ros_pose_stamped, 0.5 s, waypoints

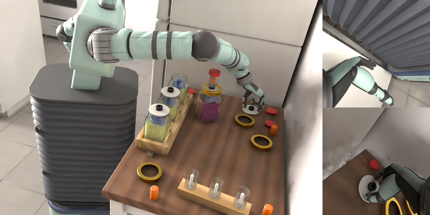R 658 -153 841, 0 -1 -100, 90 -44 0, 28, tips 12 12 104, 13 68 105, 5 37 62. L 53 285 513, 0 0 -100, -65 76 0, 81, tips 13 10 103, 18 -89 104, 3 -89 105. Base. Camera 183 -1212 1521, 9 83 -55, 100 -5 8
right_pose: {position: {x: 0.6584, y: -0.1534, z: 0.8412}, orientation: {x: 0.849, y: 0.529, z: -0.002, w: 0.002}}
right_gripper: {position: 0.0280}
right_thumb: {thumb_x: 0.0123, thumb_y: 0.0116, thumb_z: 0.1044}
right_index: {index_x: 0.0128, index_y: 0.0678, index_z: 0.1054}
right_middle: {middle_x: 0.0054, middle_y: 0.0366, middle_z: 0.0625}
left_pose: {position: {x: 0.0527, y: 0.2855, z: 0.5129}, orientation: {x: 0.344, y: -0.939, z: 0.001, w: 0.000}}
left_gripper: {position: 0.0806}
left_thumb: {thumb_x: 0.0127, thumb_y: 0.0103, thumb_z: 0.1033}
left_index: {index_x: 0.0178, index_y: -0.0890, index_z: 0.1043}
left_middle: {middle_x: 0.0034, middle_y: -0.0895, middle_z: 0.1053}
base: {forward: 0.0000, left: 0.0000, turn_left: 0.000}

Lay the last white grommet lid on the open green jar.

right_pose: {position: {x: 0.6585, y: -0.1535, z: 0.8407}, orientation: {x: 0.849, y: 0.529, z: -0.003, w: 0.001}}
right_gripper: {position: 0.0163}
right_thumb: {thumb_x: 0.0124, thumb_y: 0.0191, thumb_z: 0.1044}
right_index: {index_x: 0.0127, index_y: 0.0594, index_z: 0.1054}
left_pose: {position: {x: 0.0528, y: 0.2855, z: 0.5128}, orientation: {x: 0.344, y: -0.939, z: 0.001, w: 0.001}}
base: {forward: 0.0000, left: 0.0002, turn_left: 0.000}
